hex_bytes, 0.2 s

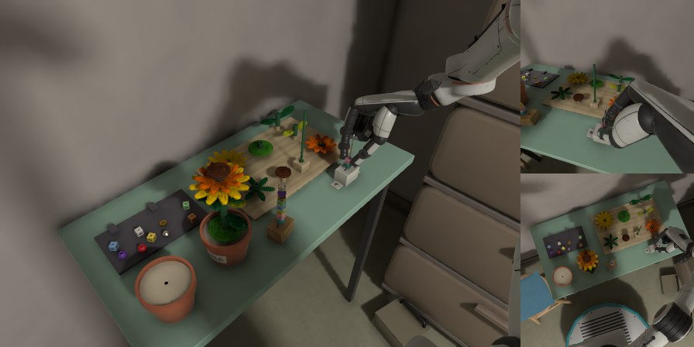R 207 535 658, -39 87 -31, -63 0 78, 2, tips 21 49 177, 22 82 179, 9 63 95, -14 59 85, -31 57 76. Base. Camera 1368, -1 67 74, 100 2 0

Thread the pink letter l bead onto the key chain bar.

7FF801804800800800F6A7FE7E68037F981D803800800800800800800800800800800800800
